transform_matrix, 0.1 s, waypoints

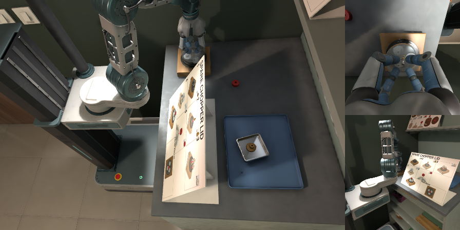R 449 220 108, 0 0 -100, -71 71 0, 28, tips 0 -22 157, 24 0 157, 0 25 157, -24 0 156. Base. Camera 495 -516 828, -14 48 -86, 99 5 -13
matrix: -0.706 -0.708 -0.003 0.449 -0.708 0.706 -0.005 0.220 0.005 -0.001 -1.000 0.108; gripper: 0.028; thumb: 0.000 -0.022 0.157; index: 0.024 0.000 0.157; middle: 0.000 0.025 0.157; ring: -0.024 0.000 0.156
base: 0.000 0.000 0.000

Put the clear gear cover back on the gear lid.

matrix: -0.706 -0.708 -0.001 0.449 -0.708 0.706 -0.003 0.220 0.003 -0.001 -1.000 0.104; gripper: 0.014; thumb: 0.000 -0.014 0.153; index: 0.009 0.000 0.151; middle: 0.000 0.009 0.150; ring: -0.011 0.000 0.150
